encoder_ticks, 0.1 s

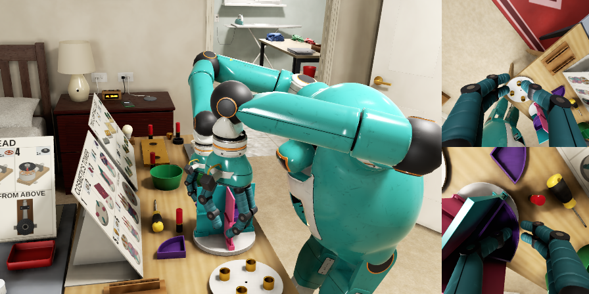R joints 112 46 -97 111 -84 69 -49, 409 -59 915, 3 -2 -100, 70 -71 3, 14, tips 0 -14 143, 12 17 146, -12 16 146. L joints 112 91 -84 96 -70 97 -16, 452 389 1101, 1 -1 -100, 70 -71 1, 18, tips 0 18 146, 12 -17 146, -12 -17 146. Torso joints 464. Base. Camera 628 1048 1524, -22 -90 -37, -97 23 3
3321,2576,944,3315,1095,2831,1489,14,0,-14,143,12,17,146,-12,16,146,3327,3088,1091,3137,1247,3148,1862,18,0,18,146,12,-17,146,-12,-17,146,464,0,0,2048

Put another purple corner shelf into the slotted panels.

3323,2576,945,3316,1097,2832,1490,25,0,-25,146,12,17,146,-12,17,146,3327,3089,1091,3137,1247,3148,1862,18,0,19,145,12,-17,146,-12,-17,146,464,0,0,2048
